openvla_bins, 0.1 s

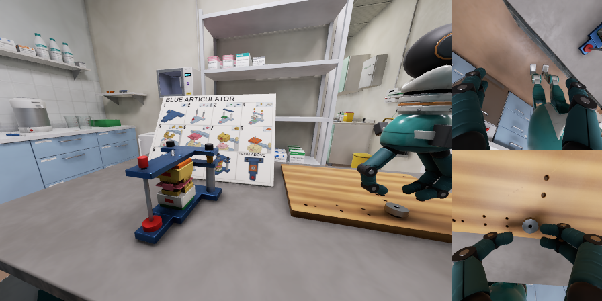R 317 83 279, 0 97 24, 99 3 -12, 39, tips 0 -29 129, 12 27 130, -12 27 130. L -326 -44 71, 0 97 25, 91 -10 40, 126, tips 0 75 145, 12 -74 147, -12 -74 147. Base. Head -24 14. Camera 207, 0 -97 -25

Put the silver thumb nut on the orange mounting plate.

129 131 128 128 128 128 79 128 128 128 128 128 128 128 128 128 128 128 128 128 128 128 255 128 128 128 128 128 128 128 128 128 128 128 128 128 128
